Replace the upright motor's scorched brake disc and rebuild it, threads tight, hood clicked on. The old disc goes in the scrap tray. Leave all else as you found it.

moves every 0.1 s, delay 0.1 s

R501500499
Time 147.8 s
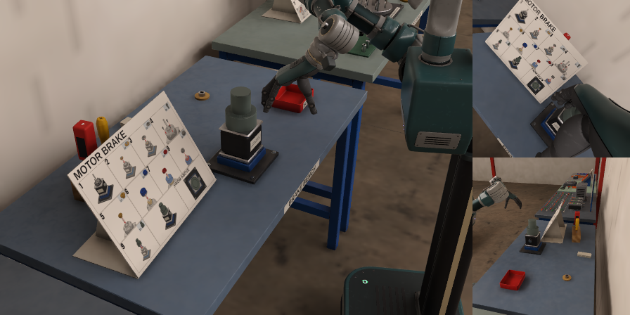C535 R531690570501600500401501515096t515488623i521606624m504606625r487607622l472604602e555641650

B501502499
B503508496
B507517492
B511526488
B515534485
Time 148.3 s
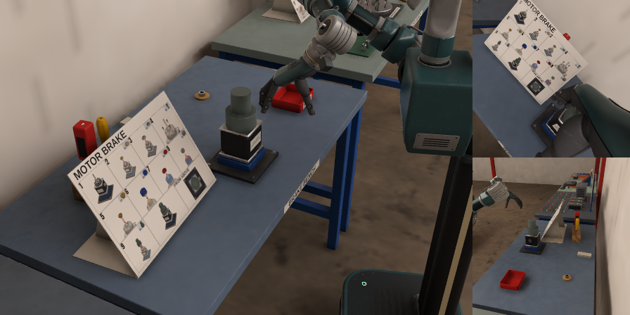C535 R529690568501600500401501517096t515488623i521606624m504606625r487607622l472604602e554641648

B518541482
B521547478
B523552475
B525556473
B527560472
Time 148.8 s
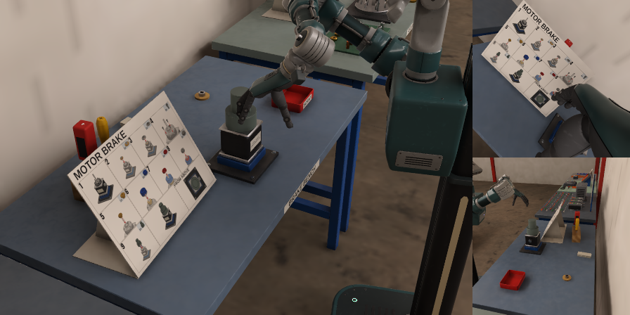C535 R513690554501600500403501524096t515488623i521606624m504606625r487607622l472604602e545641633

B529563471
B529565470
B529566469
B529565469
B529564470
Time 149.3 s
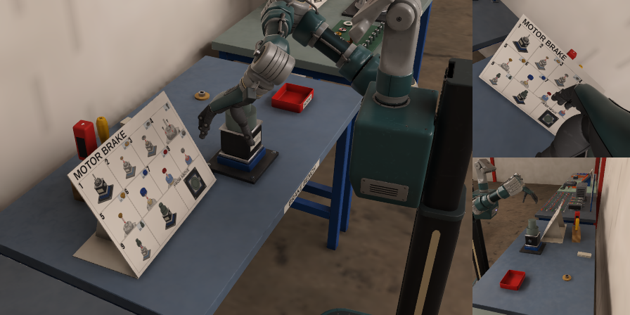C535 R489690537501600500406501535096t515488623i521606624m504606625r487607622l472604602e531641612

B527561471
B525557473
B523552475
B521547478
B518541481
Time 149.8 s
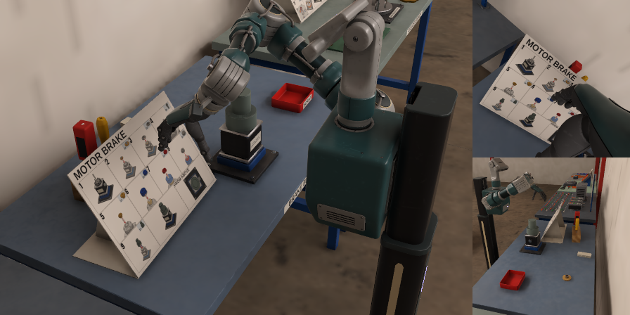C535 R467690524501600500410501544096t515488623i521606624m504606625r487607622l472604602e515641595

B515534484
B511526488
B508518492
B504509496
hold
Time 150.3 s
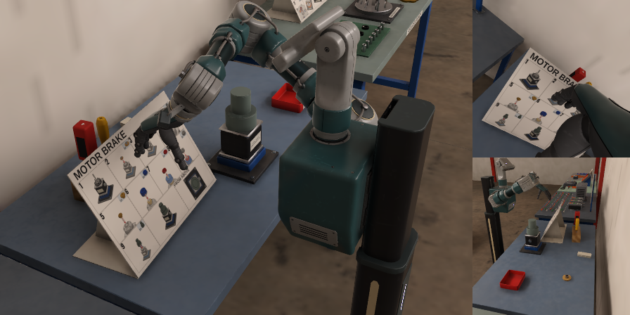C535 R455690519501600500412501548096t515488623i521606624m504606625r487607622l472604602e505641586

hold
hold
hold
hold
hold
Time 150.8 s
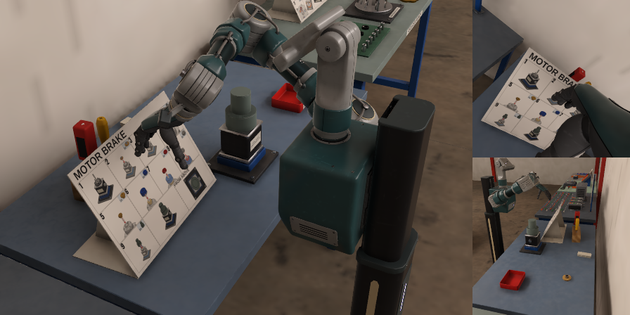C535 R455690519501600500412501548096t515488623i521606624m504606625r487607622l472604602e505641586

R501499500
R501499506501499499500
R501498513502498497500
R501497521502497495500e513499514
R502495529503496494500e519498519
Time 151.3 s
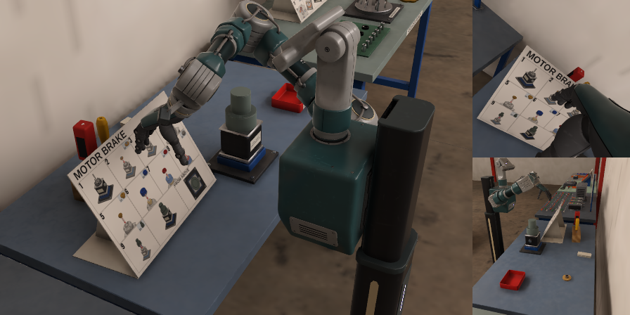C535 R456689523504600501412503547096t515488623i521606624m504606625r487607622l472604602e507641588

R503494536503495493500e523500523
R505494542502493492500e528502526
R508494547502492491500e533503528
R512493551501490491500e537505529
R515493553500489491500e541508529
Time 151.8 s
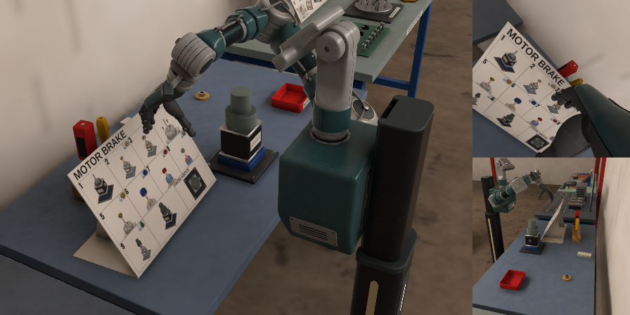C535 R459686545518598506408514536096t515488623i521606624m504606625r487607622l472604602e520641600

R518494555498488492500e546510528
R522495556497487493500e549512526
R525495556496485494500e552514524
R528497555495484496500e553518521
R530499553495484499500e554522518
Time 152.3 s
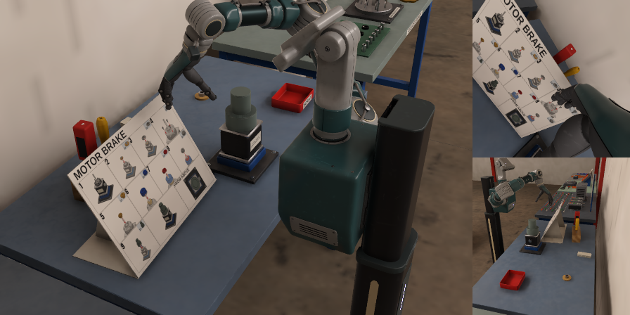C535 R470684576529596506405528512096t515488623i521606624m504606625r487607622l472604602e545647614

R532501549495484502500e554523513
R532503545494484504500e552524509
R531504541494484506500e549525505
R530505537495485507500e546526502
R529506532497487508500e542526499
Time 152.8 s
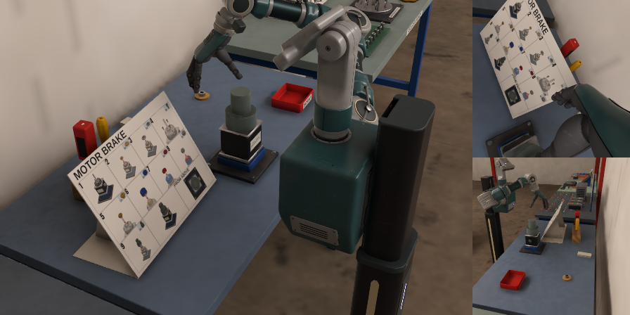C535 R487685601521598503404521482096t515488623i521606624m504606625r487607622l472604602e573659620

R526507528497489509500e537524497
R523507524498490509500e534521495
R520507519499492508500e527520495
R516505514499494507500e521517495
R513504510499495506500
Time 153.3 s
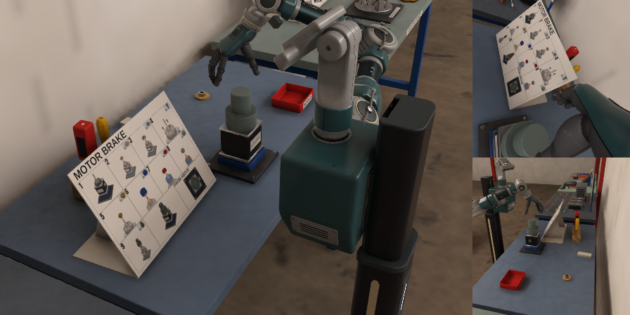C535 R499689614505600501407505464096t515488623i521606624m504606625r487607622l472604602e591671618

R509502506500497504500
R504501502500499502500
R501500499
R500500499
hold
hold
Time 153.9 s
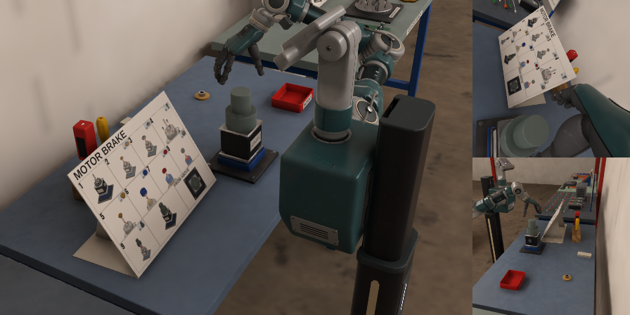C535 R501690617500600500408500460096t515488623i521606624m504606625r487607622l472604602e596675617

hold
hold
R501499497
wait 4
Ri501500500r500495501
Rm501500500r500472499l501485506
Ri502500500m502500500r501440477l505454502
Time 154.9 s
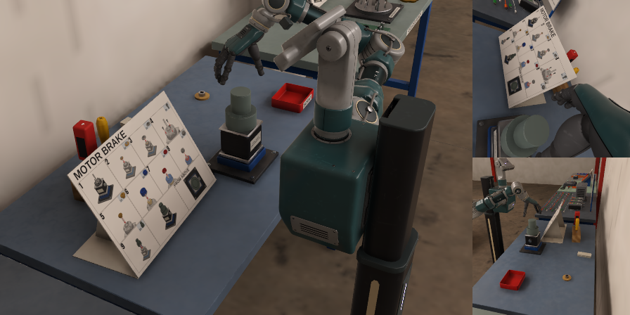C535 R502690617500600500408500460096t515488623i521606624m504606625r487606622l472604602e596675617

Rr502442452l507437477
Rr505467448l506454454
Rr502493468l504483460
Rl501499481
Rr500500497l500501494
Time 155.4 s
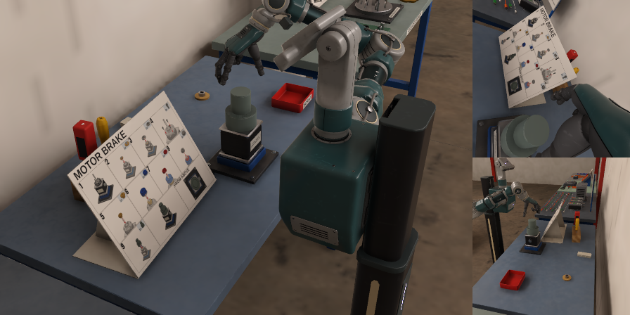C535 R502690617500600500408500461096t515488623i523606624m506606625r490540568l478539565e596675617

R500502499t500504501i500493501m500496500l501500496
R499509499t500510501i500487501m500490500
R498516500t500511501i501487501m500488500
R498520500t500508500i501496500m500489500
R499520500t500505500i500497500m500495500
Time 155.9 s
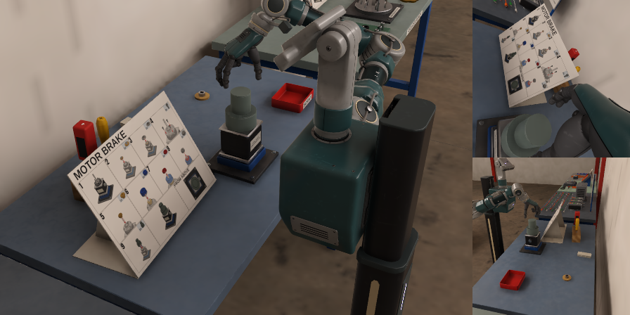C535 R501694617500600500408500460083t515497624i523593626m506597625r490540566l479539560e596676617

R500518499t500504500i500499500
R500515499t500516500i499491500m500493499r500501498l500500498
R500515499t500503500i500499500m500499500r500501500l500500499
R500514499t500498500m501500500
R500514498r500500501l500500501
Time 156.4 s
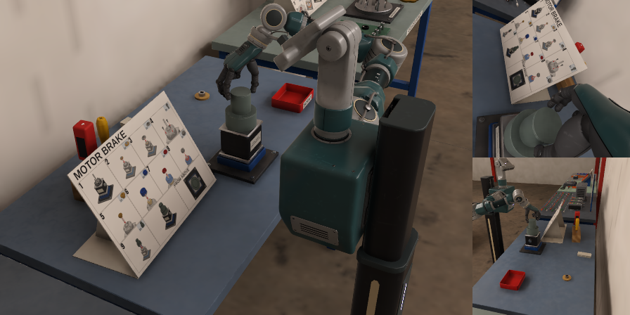C535 R501703617500600500408500460063t515510624i523587626m506588625r490541565l479539559e598678616

R500510498
R501505498
hold
hold
hold
